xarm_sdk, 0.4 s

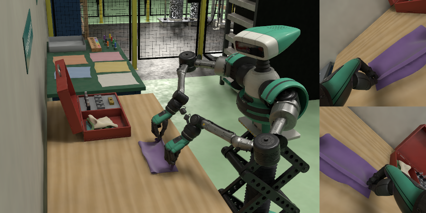R 504 -116 45, 0 0 -100, 100 0 0, 0, tips 15 44 124, 26 50 126, 5 45 123, -10 43 56, -22 42 51. L 508 115 42, 0 -1 -100, -100 1 0, 0, tips 16 -41 125, 24 -51 126, 6 -47 123, -10 -43 56, -22 -42 51. Base. Camera 961 1474 951, -25 -88 -41, -96 26 2
right.set_servo_cartesian([504.0, -116.1, 44.9, 179.8, 0.2, 89.7])
right.set_gripper_position(0)
right.move_thumb(14.9, 44.1, 124.1)
right.move_index(25.8, 50.4, 125.7)
right.move_middle(5.3, 45.2, 122.7)
right.move_ring(-9.6, 42.9, 55.9)
right.move_little(-21.8, 42.0, 50.7)
left.set_servo_cartesian([508.1, 114.9, 42.1, -180.0, -0.5, -90.5])
left.set_gripper_position(0)
left.move_thumb(15.5, -40.9, 124.9)
left.move_index(23.6, -50.5, 125.8)
left.move_middle(6.2, -46.8, 123.1)
left.move_ring(-10.0, -43.4, 55.6)
left.move_little(-22.0, -42.2, 50.9)
base.move(0.0, 0.0, 0.0)

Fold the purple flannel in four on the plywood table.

right.set_servo_cartesian([497.0, -116.4, 25.9, 180.0, 0.2, 89.8])
right.move_thumb(19.5, 74.6, 107.6)
right.move_index(18.7, 33.9, 118.0)
right.move_middle(4.9, 35.8, 115.9)
right.move_ring(-9.7, 43.1, 55.8)
right.move_little(-21.5, 42.0, 50.7)
left.set_servo_cartesian([500.7, 114.7, 24.4, -180.0, -0.5, -90.6])
left.move_thumb(18.9, -73.7, 108.6)
left.move_index(18.4, -33.6, 117.8)
left.move_middle(4.5, -36.4, 116.6)
left.move_ring(-10.2, -43.7, 55.3)
left.move_little(-21.6, -42.2, 51.1)
